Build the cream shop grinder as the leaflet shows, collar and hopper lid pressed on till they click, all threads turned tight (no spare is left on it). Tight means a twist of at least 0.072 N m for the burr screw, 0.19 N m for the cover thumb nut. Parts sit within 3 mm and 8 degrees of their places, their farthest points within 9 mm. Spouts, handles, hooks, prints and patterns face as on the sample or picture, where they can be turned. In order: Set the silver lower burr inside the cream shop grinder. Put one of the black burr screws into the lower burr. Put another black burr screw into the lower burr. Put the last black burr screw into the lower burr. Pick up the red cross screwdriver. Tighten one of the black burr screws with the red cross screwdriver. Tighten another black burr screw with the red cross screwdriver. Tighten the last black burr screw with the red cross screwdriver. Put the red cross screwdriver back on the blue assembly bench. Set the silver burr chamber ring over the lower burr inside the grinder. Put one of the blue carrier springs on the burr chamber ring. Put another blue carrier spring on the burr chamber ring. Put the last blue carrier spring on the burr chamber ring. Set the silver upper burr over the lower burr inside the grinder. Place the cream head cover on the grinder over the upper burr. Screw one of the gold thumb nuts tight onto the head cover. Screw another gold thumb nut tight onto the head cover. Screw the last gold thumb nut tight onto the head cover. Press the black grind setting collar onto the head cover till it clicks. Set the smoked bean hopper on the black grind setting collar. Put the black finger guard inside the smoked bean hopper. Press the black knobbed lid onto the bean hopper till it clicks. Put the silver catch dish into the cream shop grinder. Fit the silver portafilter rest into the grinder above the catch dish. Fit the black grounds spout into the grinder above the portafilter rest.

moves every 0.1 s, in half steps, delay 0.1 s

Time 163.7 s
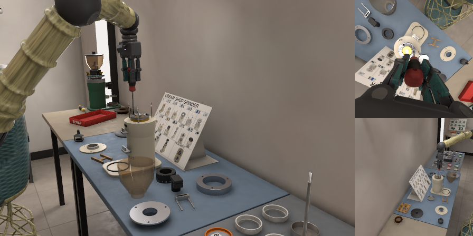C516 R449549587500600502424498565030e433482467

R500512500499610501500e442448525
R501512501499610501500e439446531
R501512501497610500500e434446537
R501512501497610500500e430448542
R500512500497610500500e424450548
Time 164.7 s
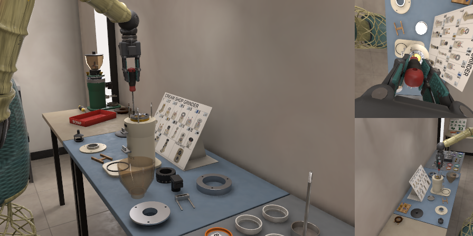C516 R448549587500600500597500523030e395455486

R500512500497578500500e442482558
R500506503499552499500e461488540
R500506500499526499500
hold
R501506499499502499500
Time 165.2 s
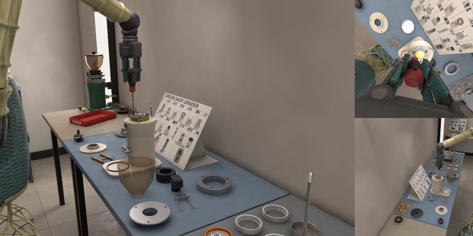C516 R448550587499600499592501462030e381451498

hold
hold
R500504500
R500500500499498499500
R500494500499492499500
R500488500499482499500
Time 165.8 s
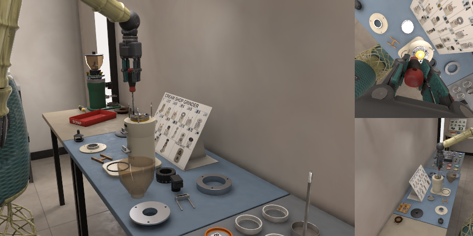C516 R449550587499600499592501461030e381451498

R500486500500456500500e531508469
R500490500500428500500e557516449
R501494499500410500500e571524443
R500496500501400501500
R499496501500396503500e581538444
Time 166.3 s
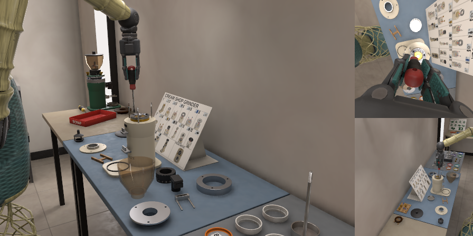C516 R449547587501600498600500504030e392454488

R499498501499394501500e582544448
R500498500500394500500
R500498500501396501500e574548457
R497496500500394500500e576552461
R500498500500392500500
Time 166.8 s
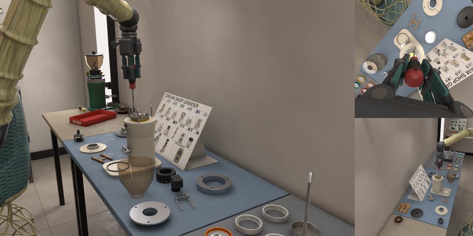C516 R448546587501600500541500591030e413465474

R500498500499394501500e564552474
R499496501499394501500
R499496501501394501500e557552485
R499496501501394501500
R500498500500398500500e548550492
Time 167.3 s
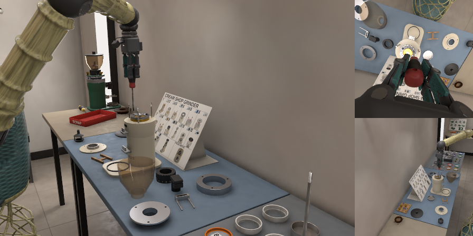C516 R448545587500600501443499582030e430480467

R499496501500404500500
R499498501500426500500e532534497
R500498500500452500500
R500500500500476500500
hold
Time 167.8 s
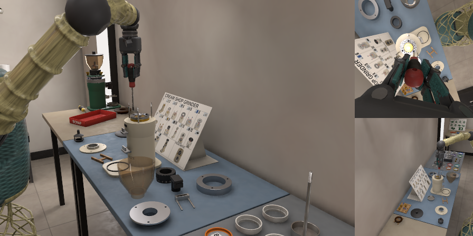C516 R449545587499600501402499518030e440490466

hold
R499502501500514500500
R499506501500530500500
R497510500499550499500e483482501
R497514500500564497500e479478502
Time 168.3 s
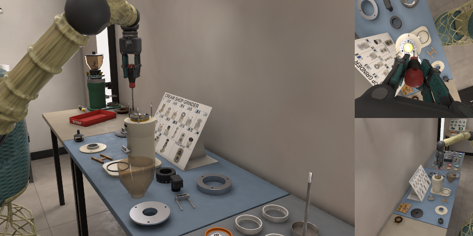C516 R449546587499600501403498526030e439489466

R497516500501556499500
R500516500500540500500
R500512500500528500500
R499508501500526500500
R499504501500536500500e486486504
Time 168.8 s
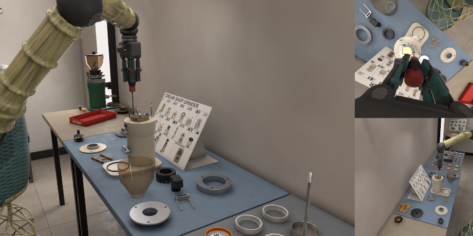C516 R449550587500600501425500566030e434484467

R499504501500550500500
R499504501501568501500e469470510
R499502501500586500500
R499502501500596500500e449454521
R500502503499604499500e445452525
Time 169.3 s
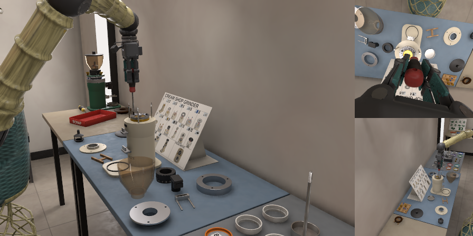C516 R448550587501600500472500596030e426476469

R500502503499606499500
R500502500499606499500e430450536
R500502500499604499500
R500502500499606499500e426454546
R500502500499606499500
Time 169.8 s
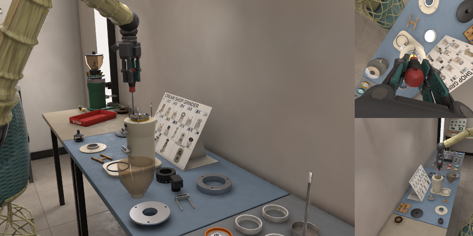C516 R448550587500600499567500574030e408463478

R500502500497606500500e422460559
R500502500496604499500e425466562
R499502501496594499500
R497502500497570500500
R497502500499546499500e462490533
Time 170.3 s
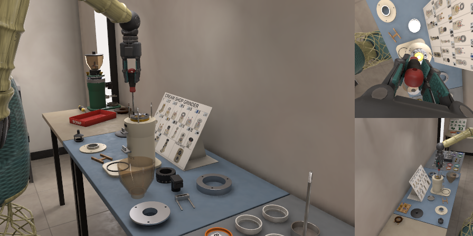C516 R449550587499600499599501486030e388453492

R499502499497524500500
R500502500
hold
hold
R497498500499500499500
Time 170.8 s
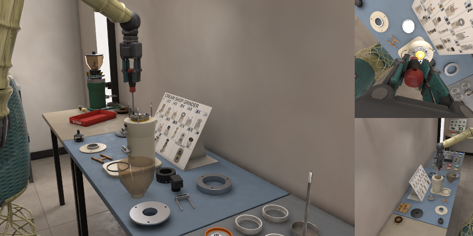C516 R449550587498600498593501464030e383451496

R500494500499498499500
R500488500500488500500
R500484500500474500500
R497486500500446500500e541512464
R499490501500420500500e564520447
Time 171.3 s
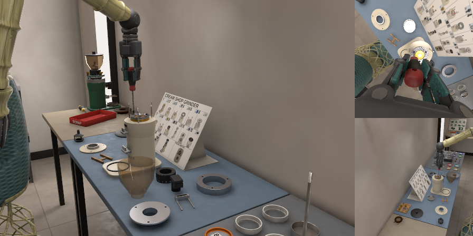C516 R449548587499600498596501473030e384451495

R501494499500404500500e575530444
R501494499499394501500
R499492501500392500500e580542448
R499492501500392500500e580544448
R499494499499396501500e573544458
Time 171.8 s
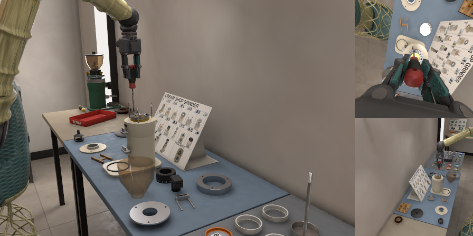C516 R448546587501600498585501552030e404460480

R500496500500404503500
R499496501501428501500
R497496500500452500500e530524484
R497498500500478500500
R499500501500494500500
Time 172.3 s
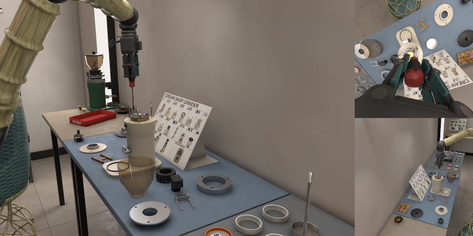C516 R448545587501600500518500598030e418469472

hold
hold
R500506500
R501514501
R500518500
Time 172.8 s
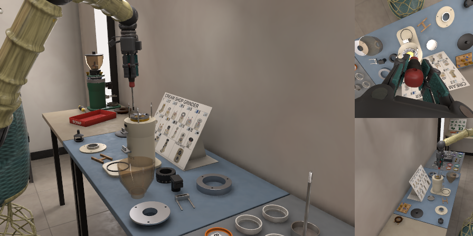C516 R448545587501600500512500599030e419470471

R499520501
R499518501500506500500
R500514500500516500500
R500506500500528500500e486490509
R499504501501542499500
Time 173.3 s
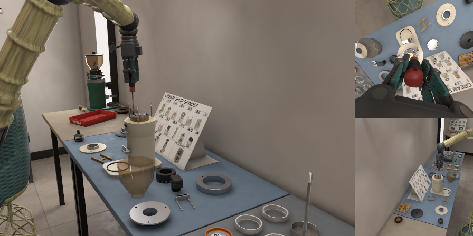C516 R448550587501600499515501599030e419470473

R499502501499558499500e464474522
R500502503499568499500
R500502503500560500500
R500502500500544500500e471482517
R500502500499524499500
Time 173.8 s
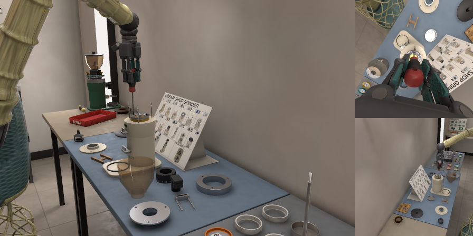C516 R448550587500600498563501577030e410463478

R500502500500510500500
hold
R500502500
hold
R500498500
R500494500499500499500
R500488500499498499500
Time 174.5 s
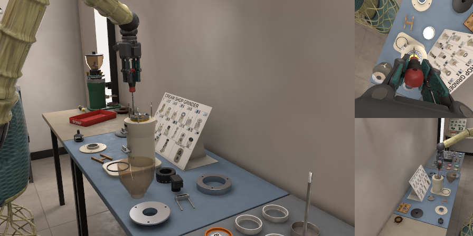C516 R448550587500600498571501570030e408462479

R501480501499490499500
R501482501499466499500e525514485
R506490500500440500500
R511496499501416501500
R511496499500400500500e569552468
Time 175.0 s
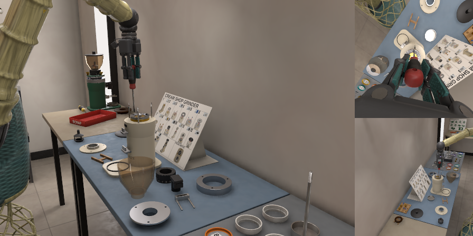C516 R449547587502600498551501586030e412465476

R513496501500394500500e574558470
R514498499499392501500e565556476
R511498499499392501500e560554482
R510496501500392500500e556554483
R513496501500392500500e553554486
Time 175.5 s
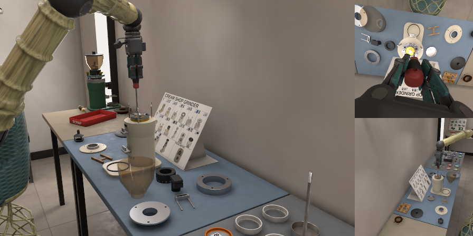C516 R452546587502600500464500593030e430479469

R513498501500394500500e549552491
R513498501500396500500e545550495
R510498501499396501500e540548498
R511498499499396501500e537546501
R513498501500396500500e536544503
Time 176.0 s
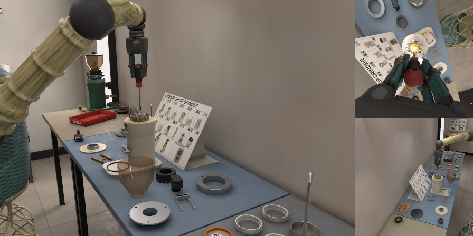C516 R456545587500600502402500518030e443494466

R511496502500396500500e534544504
R511496502500396500500e531542507
R511498502500396500500e527538509
R511498502500396500500e526538510
R510496501500398500500e525536512
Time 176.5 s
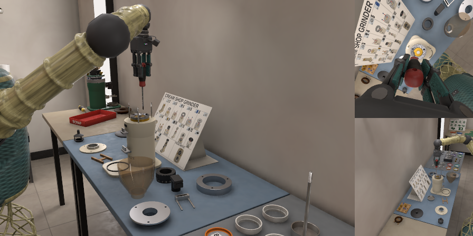C516 R460544587498600501440499420030e452505468

R510496501500400500500e522534512
R510498501500416500500e517528510
R507500501500444500500e507510507
R501498501500468500500e496492502
hold
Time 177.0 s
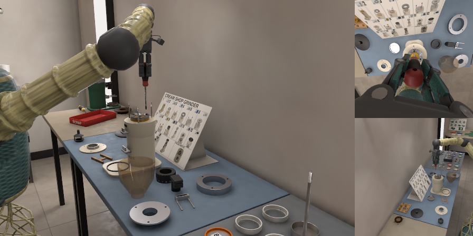C516 R463544587497600499517500401030e457513470

hold
hold
R500500500
R500506500
R500512500
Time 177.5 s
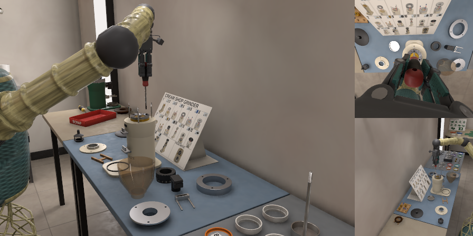C516 R463544587497600499522500402030e457512470

R500518500
R500522500
R499518501500506500500
R499512501500514500500
R500506500500528500500
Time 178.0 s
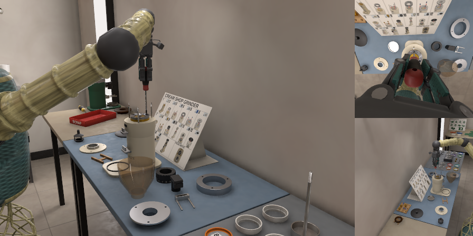C516 R463549587497600499520500402030e457513470

R500504500499544501500e494492497
R500504500499562501500
R500502500499578501500e486478495
R497502500500594500500
R497502500500602500500e478466494
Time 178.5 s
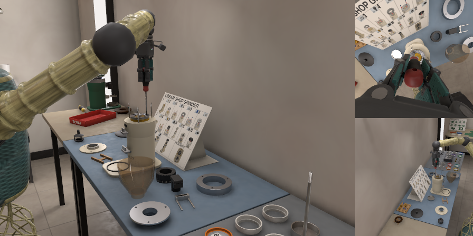C516 R463549587497600500471499404030e455509468

R499502501499604501500
R499502501499606501500e474462498
R497502500499606501500
R497502500500604500500e470460500
R497502500499606501500
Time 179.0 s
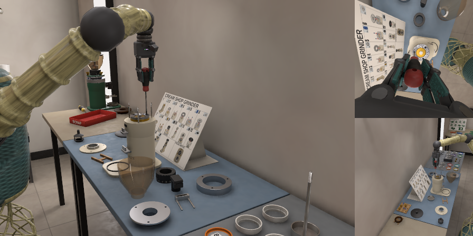C516 R463550587498600502407499463030e447499467

R499502501499604501500e468458509
R499502501499604501500
R499502501499608501500e461454513
R499502501500610500500
R497502503500610500500e456452519
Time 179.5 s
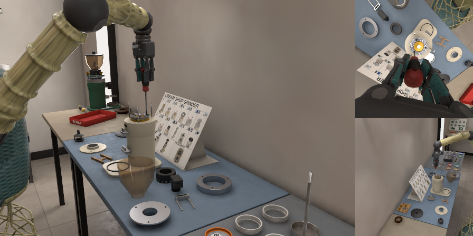C516 R463550587501600502426500568030e437486468

R497502503500608500500
R500502503501610501500e448450528
R500502503500610500500e448452531
R500502503500610500500
R500502503500610500500e437452540
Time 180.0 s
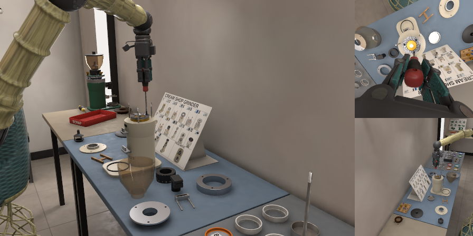C516 R463550587501600500513500599030e423472475

R499502501499608499500e436456544
R500502500497610497500e433456550
R500502500497610497500
R500502500499608499500e429462560
R499502501497602497500
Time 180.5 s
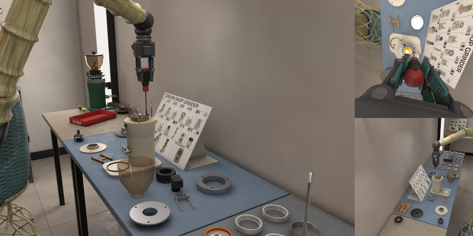C516 R463550587499600498593501537030e406460487

R500502500499586499500e443476554
R500502500497558500500
R500502500497532500500
hold
hold
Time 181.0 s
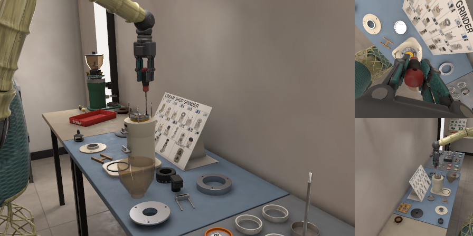C516 R463550587498600498592501461030e393455499

hold
hold
R500498500
R500494500
R500488500499490499500
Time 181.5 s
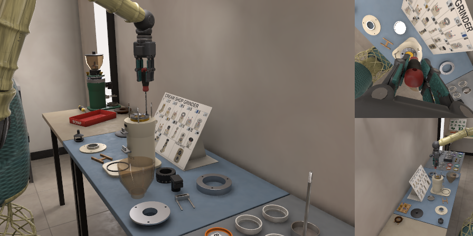C516 R463550588498600498591501459030e392455499

R497486500499474499500e513504482
R497488500500446500500e536512463
R500492500500420500500e553520451
R500496500501404501500e564528445
R500498500501394501500e568536443
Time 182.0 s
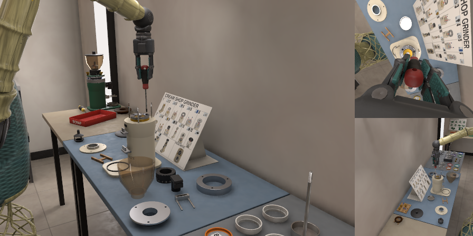C516 R463547587500600497600500498030e399457492

R500498500500390500500e571542446
R499498499500390500500
R499498501499390501500e566546454
R497498500499390501500
R500498500501390501500e561550463
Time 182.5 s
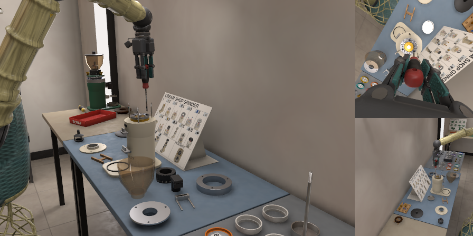C516 R462546587502600498552500586030e418468478

R500498500501390501500e561552466
R499498499500392500500e557552473
R499498501500390500500
R499498501499390501500e549550485
R500498500499390501500
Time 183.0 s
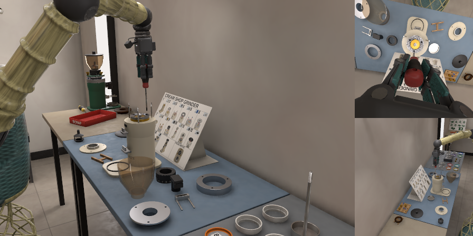C516 R463546587501600501450499587030e433482469

R500500500500392500500e542548489
R499498501500394500500
R499498501500396500500e537546495
R499498501500396500500
R500498500500394500500e534544501
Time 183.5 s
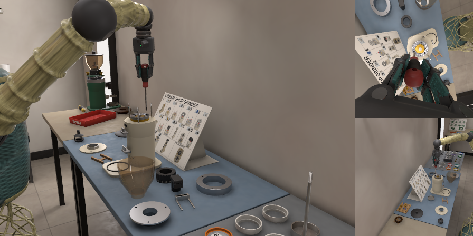C516 R463545587499600502400499502030e444495467

R500498500500396500500
R501498501500394500500e527538506
R499498501499394501500
R499498501499394501500e526538510
R499498501500396500500
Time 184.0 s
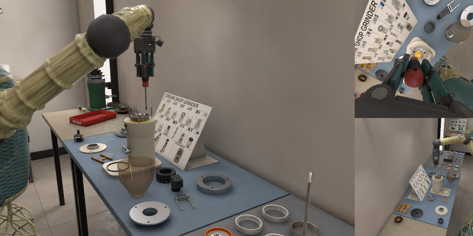C516 R463545587497600501438499422030e452506468

R499500501500394500500e523536510
R499498501500394500500
R500498503500394500500e519532512
R497498503500396500500
R497498500500396500500e518532513
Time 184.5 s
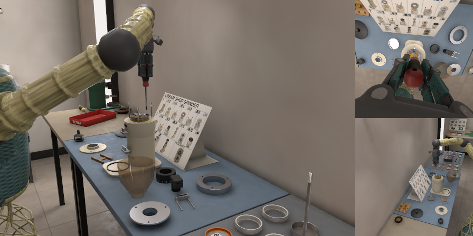C516 R463544587497600498543500410030e458515471

R497498500499396501500
R500498500499408501500e515528511
R499498501500432500500
R499500501500460500500
R499498501500484500500
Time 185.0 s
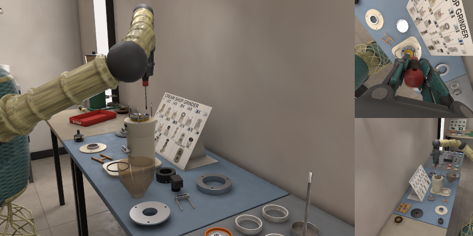C516 R463544587499600497596500471030e462522474

R499498501500496500500
hold
hold
R500506500
R500512500
